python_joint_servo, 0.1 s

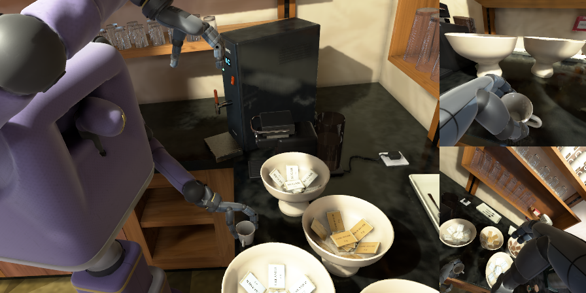R joints 119 1 -81 89 -98 99 -94, 408 70 1518, 0 0 -100, 100 0 0, 83, tips 17 -11 104, 26 92 107, 7 92 107. L joints 4 11 -36 76 -38 -35 122, 459 127 947, 45 -50 -74, -75 -66 -1, 51, tips 17 -6 106, 26 -73 106, 7 -73 106. Torso joints 628. Camera 626 -542 1728, -25 80 -55, 97 23 -11
right.servo_j([2.079, 0.015, -1.415, 1.546, -1.718, 1.721, -1.632])
right.gripper.move(0.083)
right.move_thumb(0.017, -0.011, 0.104)
right.move_index(0.026, 0.092, 0.107)
right.move_middle(0.007, 0.092, 0.107)
left.servo_j([0.077, 0.198, -0.635, 1.335, -0.669, -0.606, 2.127])
left.gripper.move(0.051)
left.move_thumb(0.017, -0.006, 0.106)
left.move_index(0.026, -0.073, 0.106)
left.move_middle(0.007, -0.073, 0.106)
torso.move(0.628)

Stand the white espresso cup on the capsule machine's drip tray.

right.servo_j([2.080, 0.014, -1.415, 1.545, -1.717, 1.721, -1.632])
left.servo_j([0.062, 0.236, -0.633, 1.391, -0.631, -0.632, 2.112])
left.gripper.move(0.037)
left.move_thumb(0.018, -0.025, 0.104)
left.move_index(0.026, -0.061, 0.105)
left.move_middle(0.007, -0.067, 0.106)
